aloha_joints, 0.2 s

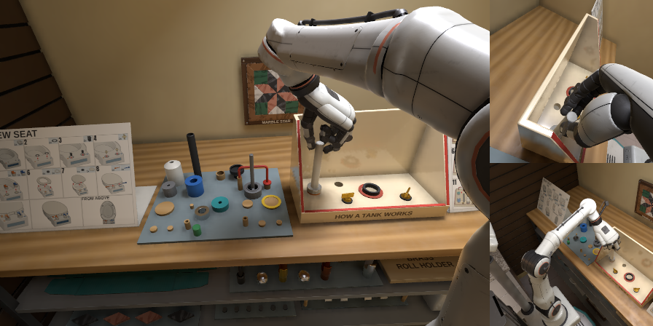R joints -17 1 93 -66 104 83, 573 22 199, 22 9 -97, -2 -100 -9, 13, tips 21 52 177, 34 82 178, 9 91 178, -13 57 89, -30 55 80. Torso joints 357. Base. Camera -14 215 531, 84 1 -54, -2 -100 -5
[-0.295, 0.013, 1.631, -1.160, 1.818, 1.445, 0.10, 0.021, 0.052, 0.177, 0.034, 0.082, 0.178, 0.009, 0.091, 0.178, -0.013, 0.057, 0.089, -0.030, 0.055, 0.080, 0.357, 0.000, 0.000, 0.000]

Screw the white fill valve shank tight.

[-0.261, -0.055, 1.701, -1.063, 1.648, 1.299, 0.12, 0.021, 0.050, 0.177, 0.034, 0.084, 0.178, 0.009, 0.092, 0.178, -0.013, 0.057, 0.089, -0.029, 0.055, 0.080, 0.357, 0.000, 0.000, 0.000]
